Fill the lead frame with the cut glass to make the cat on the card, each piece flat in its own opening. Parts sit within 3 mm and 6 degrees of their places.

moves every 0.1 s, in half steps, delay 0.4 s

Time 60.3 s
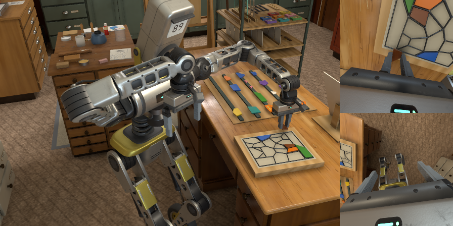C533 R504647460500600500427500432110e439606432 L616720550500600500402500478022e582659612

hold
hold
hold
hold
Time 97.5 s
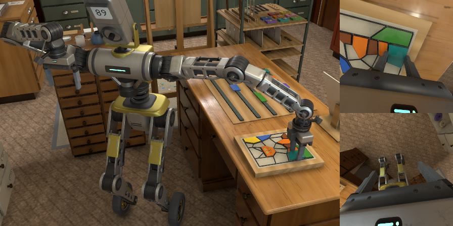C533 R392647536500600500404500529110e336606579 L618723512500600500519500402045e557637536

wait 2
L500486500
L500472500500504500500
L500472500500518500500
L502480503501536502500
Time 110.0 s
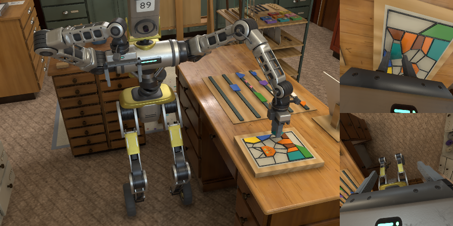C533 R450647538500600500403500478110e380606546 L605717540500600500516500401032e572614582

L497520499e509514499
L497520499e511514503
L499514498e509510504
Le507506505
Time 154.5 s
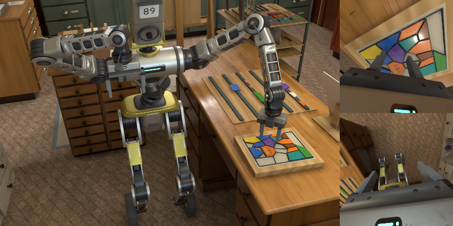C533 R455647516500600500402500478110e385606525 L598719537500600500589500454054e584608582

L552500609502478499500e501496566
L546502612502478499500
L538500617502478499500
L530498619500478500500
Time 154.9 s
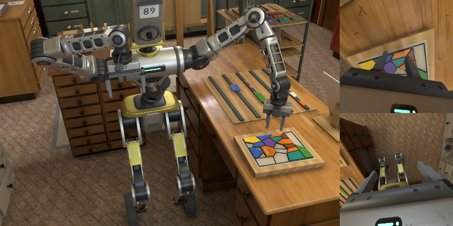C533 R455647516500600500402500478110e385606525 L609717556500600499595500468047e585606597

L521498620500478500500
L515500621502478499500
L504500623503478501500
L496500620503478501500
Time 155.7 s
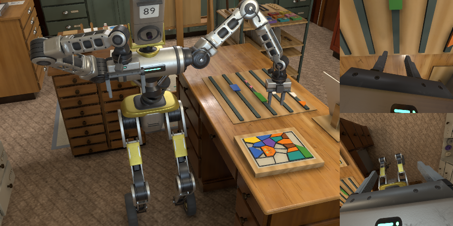C533 R455647516500600500402500478110e385606525 L619717607499600500600501501047e579604623

L477510564501490502500
L482508541
L489504518502498499500
L496502505
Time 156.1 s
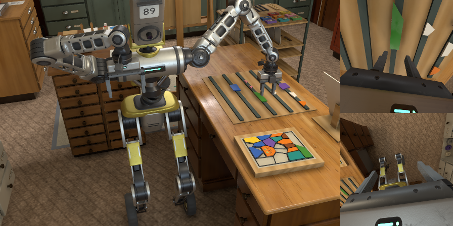C533 R455647516500600500402500478110e385606525 L615718631500600499599500515047e573604635

hold
hold
hold
L501516502500496500500
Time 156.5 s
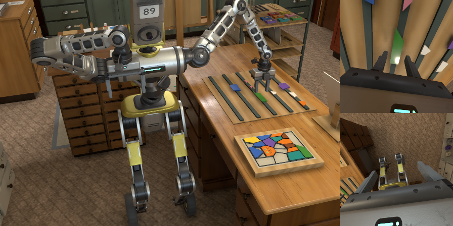C533 R455647516500600500402500478110e385606525 L611720638500600500598500519047e571604637

L502534503500494500500
L503538501500496500500
L502532499500498500500
L500518500
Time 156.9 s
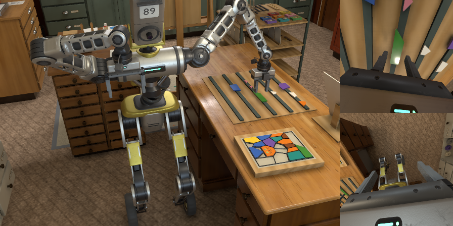C533 R455647516500600500402500478110e385606525 L611721638500600500598500520047e572605637

hold
L500500500
L500500500500500500480
hold
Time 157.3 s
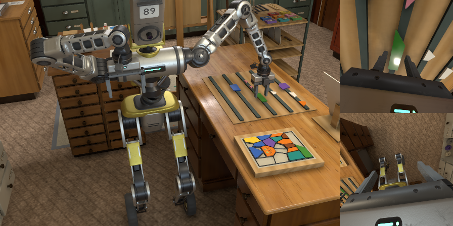C533 R455647516500600500402500478110e385606525 L612728639500600500598500522047e576610636

hold
hold
hold
L500500500500500500496
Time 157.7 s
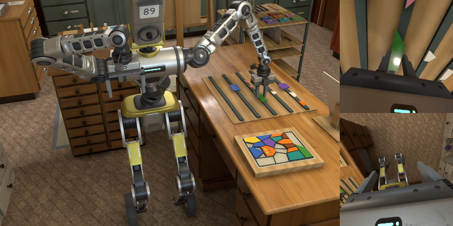C533 R455647516500600500402500478110e385606525 L612728639500600500598500522030e576610636

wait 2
L500486500
L501470497500502500500
L507464484500518500500e481480504
L515466466500540500500
L523470445500564500500
L525474428500582500500
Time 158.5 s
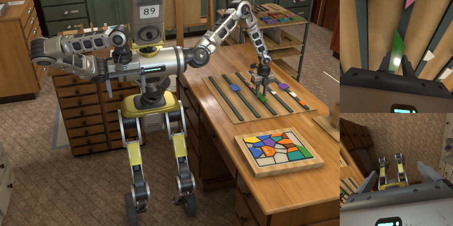C533 R455647516500600500402500478110e385606525 L612725638500600500598500521030e575608636

L522484415500590500500
L520494407500590500500e518516492
L515500403500590500500e524522493
L512500401498590501500
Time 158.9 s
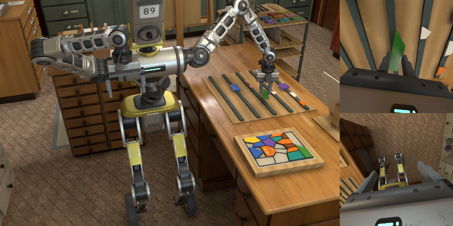C533 R455647516500600500402500478110e385606525 L616718627500600500597500477030e573605635

L507500401498590501500
L506500402500590500500
L507500404500590500500
L508500403498590501500
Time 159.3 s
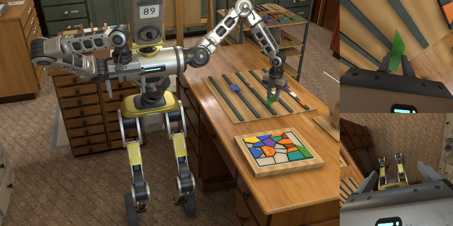C533 R455647516500600500403500478110e385606525 L620717607500600500561501420030e578609633

L506502402498590501500
L506500402499590498500
L506500402499590498500e537566472
L507500401498590501500
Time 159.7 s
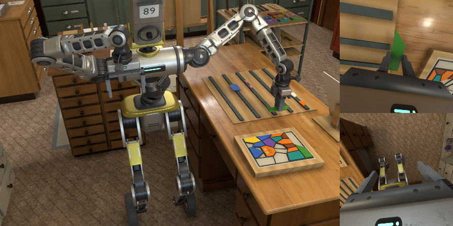C533 R455647516500600500402500478110e385606525 L621717585499600501496501400030e586617628

L508502403498590501500
L508506405500588500500
L507512413499574498500
L505516425499558498500
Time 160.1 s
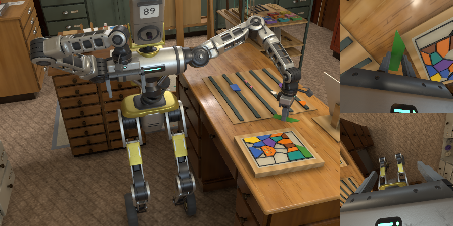C533 R455647516500600500402500478110e385606525 L623717564500600500434500425030e594631622

L505514444499538498500
L504512463500522500500
L502506483
L500502496
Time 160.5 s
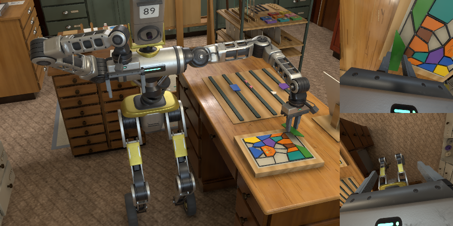C533 R455647516500600500402500478110e385606525 L624720545500600500404500472030e599652611

hold
hold
hold
hold
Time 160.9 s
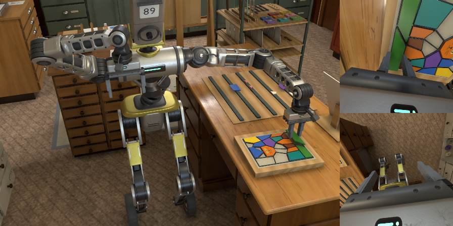C533 R455647516500600500402500478110e385606525 L625721540500600500402500481030e599658607

hold
L499506498
L499510498
L499512498
L500510500
L500506500
L500502500500502500510
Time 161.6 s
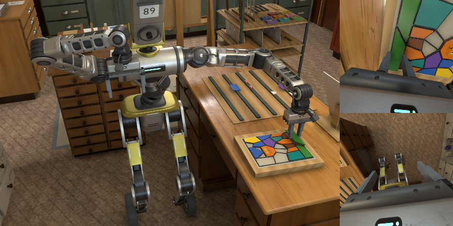C533 R455647516500600500402500478110e385606525 L625722540499600500402499481030e599659607

L500500500500502500505
hold
hold
hold
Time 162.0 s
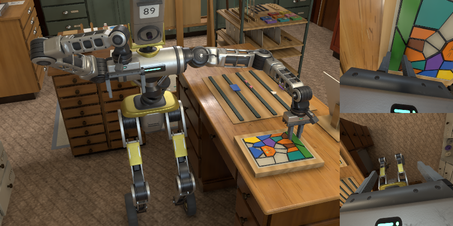C533 R455647516500600500402500478110e385606525 L625724540499600500402499482038e599659607

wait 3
L500486500
L500474504500498500500
L500474523499490498500
L499480547500480500527
L502484575500468500500
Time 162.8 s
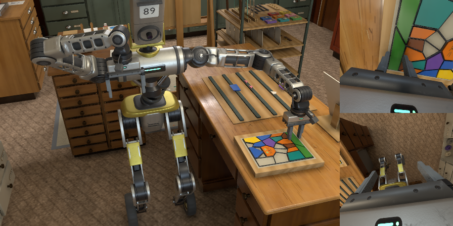C533 R455647516500600500402500478110e385606525 L625724540499600500402499482035e599659607

L503488597500458500500
L504494614500454500500e468388553
L508498621499454503500
L514500624499454503500
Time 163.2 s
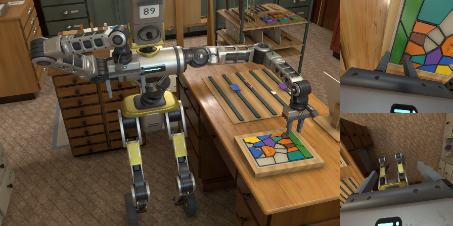C533 R455647516500600500402500478110e385606525 L625718547500600500404500472062e598645614

L517500624500454500500
L518500623500454500500
L525498622500454500500
L534500619503454501500
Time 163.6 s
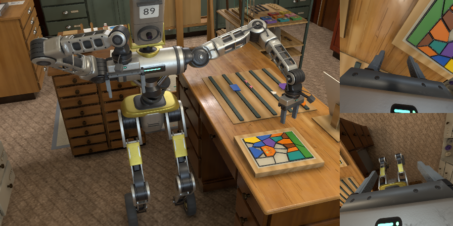C533 R455647516500600500402500478110e385606525 L626717572500600500419500441062e590624625

L545500610503454501500
L573502585500454500500
L598504557500456500500
L604510532503464501500
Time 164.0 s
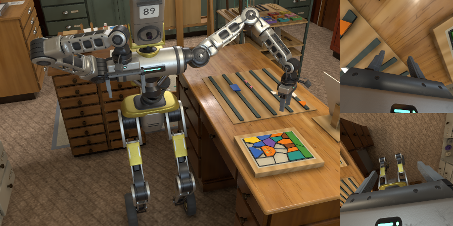C533 R455647516500600500402500478110e385606525 L631717599500600499445500417062e584617632

L594512515502472499500
L569512506502480499500
L545510502502490499500
L524506498502496499500
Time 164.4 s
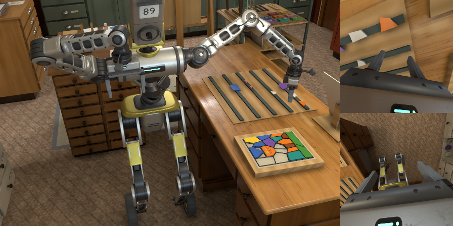C533 R455647516500600500402500478110e385606525 L648718616500600499476499403062e589627630

hold
hold
hold
hold
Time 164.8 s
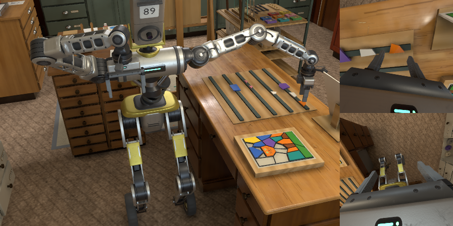C533 R455647516500600500402500478110e385606525 L661720617500600500488500401062e595638624

L497518499500504500500
L495534499500508500500
L496538498
L499530498
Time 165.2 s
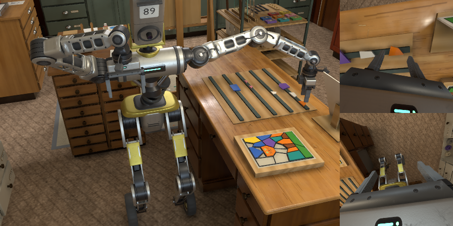C533 R455647516500600500402500478110e385606525 L661720617500600500488500401062e595638624

L500518500
hold
L500500500500502500500
L500500500500502500480
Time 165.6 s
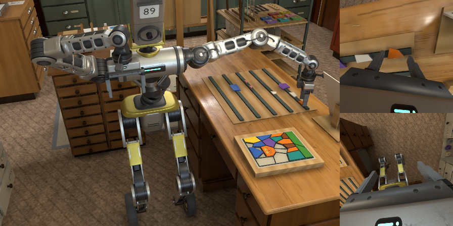C533 R455647516500600500402500478110e385606525 L661727617500600500485500401062e596641622

hold
L500500500
hold
hold
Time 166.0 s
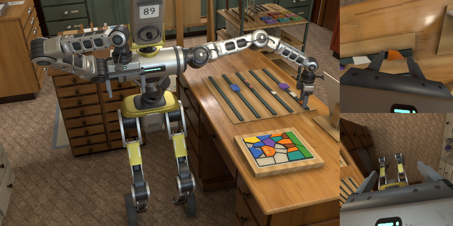C533 R455647516500600500402500478110e385606525 L661728617500600500484500401047e596641622

hold
L500484500
L497468499500498500500
L478464499500492500500e484462528
L455466494500482500500
L431470480498472501500
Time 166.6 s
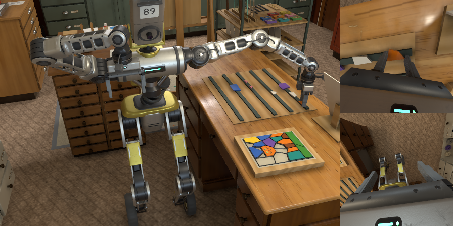C533 R455647516500600500402500478110e385606525 L661727617500600500484500401045e596641623

L413474462498466501500
L411484438500462500500
L416492419500460500500
L428498403498460501500
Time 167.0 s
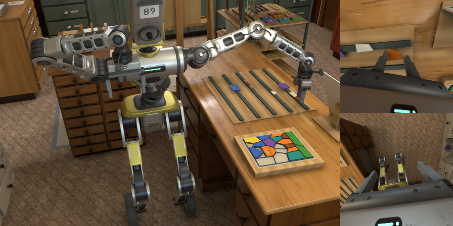C533 R455647516500600500402500478110e385606525 L652719615500600500497500400045e590629629

L439500394498460501500
L446502390498460501500
L450500390500460500500
L452500389501460502500e516502447
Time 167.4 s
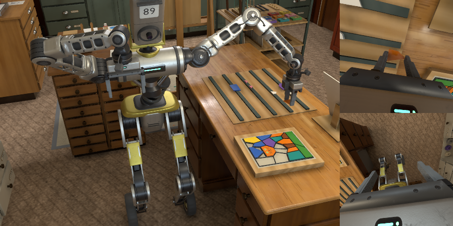C533 R455647516500600500402500478110e385606525 L634717598501600500525500403045e586616626

L455500387498460501500e516508447
L457500386498460501500
L457500386498462501500
L460502384498460501500
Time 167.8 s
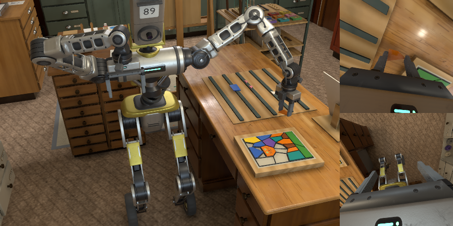C533 R455647516500600500403500478110e385606525 L623717574500600501552500415045e588613614

L464504387497462499500
L469510395497468499500
L472514408498474501500
L479514431498482501500
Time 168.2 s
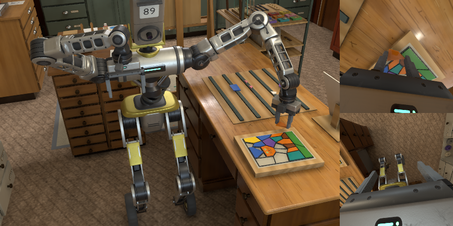C533 R455647516500600500402500478110e385606525 L614717549500600501575501434045e591616599

L488512456497490499500
L496504477
L500500493
hold
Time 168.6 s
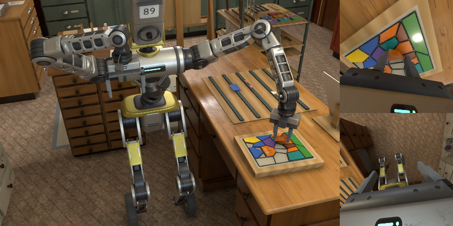C533 R455647516500600500402500478110e385606525 L608720530499600501586501450045e590619582

hold
hold
hold
hold
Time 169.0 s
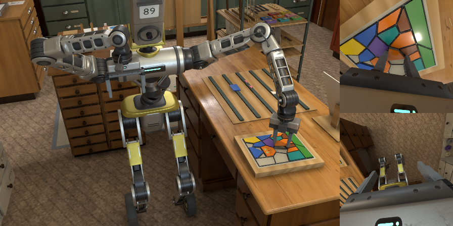C533 R455647516500600500402500478110e385606525 L608721527500600500587500451045e590619579

L500504500
L499510498
L499512498
L500510500
L500506500
L500502500500500500505
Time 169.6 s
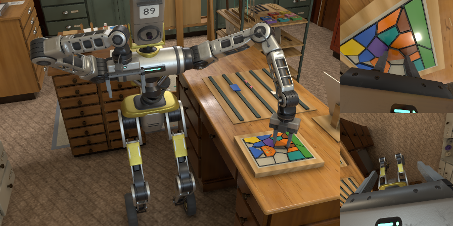C533 R455647516500600500402500478110e385606525 L608722527500600499587500451045e590620579

hold
hold
hold
hold
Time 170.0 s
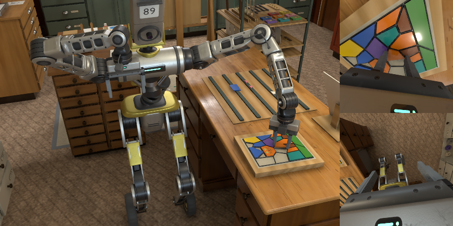C533 R455647516500600500402500478110e385606525 L608724527500600499587500451049e590621578

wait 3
L500488500
L502474503500502500500
L506472522500508500500
L513480546502514499515
L522488570502522499500
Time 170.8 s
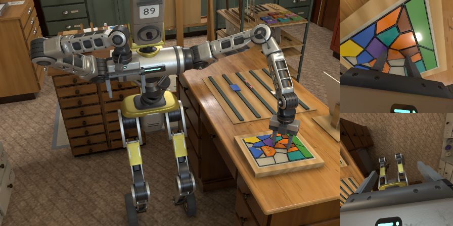C533 R455647516500600500402500478110e385606525 L608723527500600500587500451050e590620579

L527490591500528500500
L531496605501530502500
L535498612501532502500
L537500615502532499500
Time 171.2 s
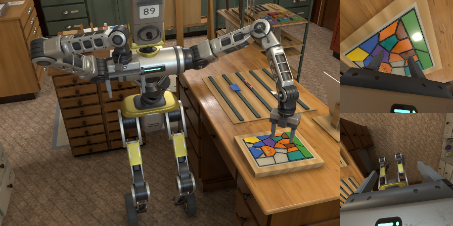C533 R455647516500600500402500478110e385606525 L610718536501600500582499442065e591617589

L540500616502532499500
L544500616502530499500
L546500615500530500500
L549500613502532499500
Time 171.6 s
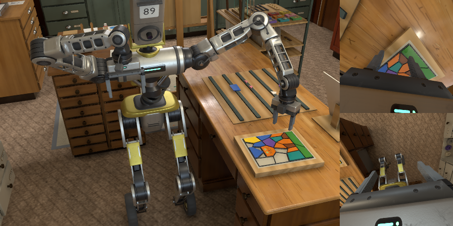C533 R455647516500600500402500478110e385606525 L617717560500600499566500425065e590615608

L551500612503532501500
L552500609503532501500
L553500608502532499500
L554500610502532499500
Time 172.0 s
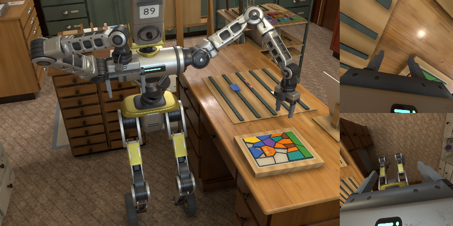C533 R455647516500600500402500478110e385606525 L627717585500600499547499412065e587614621

L556500609500532500500
L559502605500532500500
L558504603502532499500
L553506594502528499500
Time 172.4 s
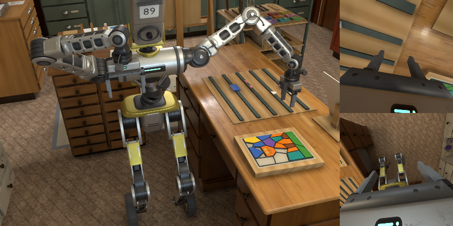C533 R455647516500600500402500478110e385606525 L638717608500600500525500403065e585618630

L546510580502522499500
L536512558502514499500
L522508538502508499500
L511504519
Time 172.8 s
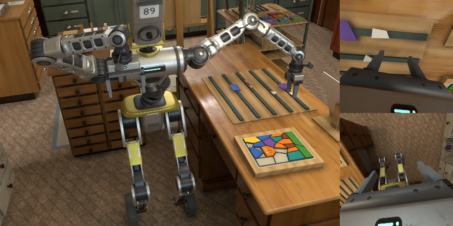C533 R455647516500600500402500478110e385606525 L650718631500600500502500400065e587628635

hold
hold
hold
hold
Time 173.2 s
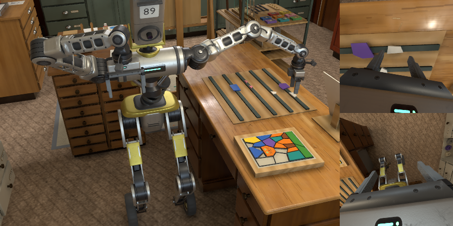C533 R455647516500600500402500478110e385606525 L655720640500600500495500400065e589635635

L501516502500498500500
L501534502500496500500
L500538500500496500500
L500530500
L500518500
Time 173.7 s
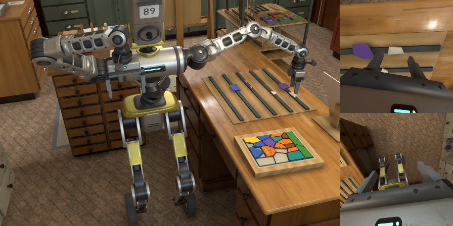C533 R455647516500600500402500478110e385606525 L655720640500600500495500400065e590636634

hold
hold
L501500502500500500481
hold
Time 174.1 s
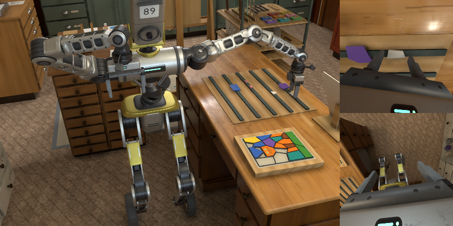C533 R455647516500600500402500478110e385606525 L655727640500600500497500400065e591640633

hold
hold
L500500500500498500496
hold
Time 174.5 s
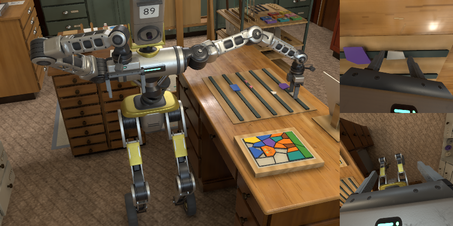C533 R455647516500600500402500478110e385606525 L655728640500600500497500400049e591640633

hold
L500484500
L498470497500502500500
L484464481500512500500
L470468460498526501500e476454523
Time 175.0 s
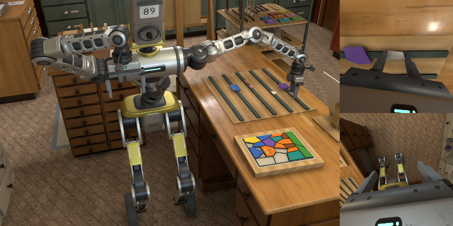C533 R455647516500600500402500478110e385606525 L655728640500600500498500400049e591640633

L454470437498540501500e472446523
L441474419500550500500e471444517
L432482407500556500500
L427492399498556501500
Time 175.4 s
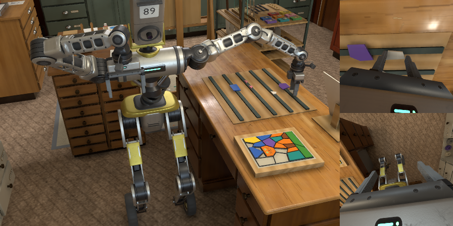C533 R455647516500600500402500478110e385606525 L653722637500600500492500400049e588632636

L432498391499556503500
L440500389499556503500
L447502385498556501500
L452502382498556501500
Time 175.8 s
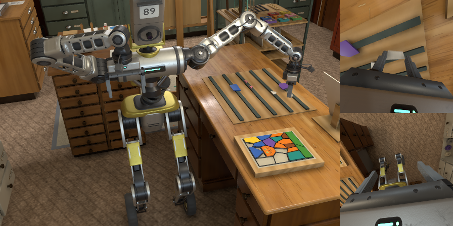C533 R455647516500600500402500478110e385606525 L640717619501600500455501411049e583621638

L456500380500556500500e528526472
L458500381500556500500
L460500380500556500500
L458502381500556500500
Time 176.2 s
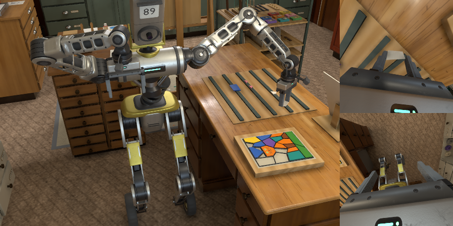C533 R455647516500600500402500478110e385606525 L628717594500600500422500437049e585620632

L460500380498556501500
L462500379498556501500
L464502378500556500500
L466506381500554500500
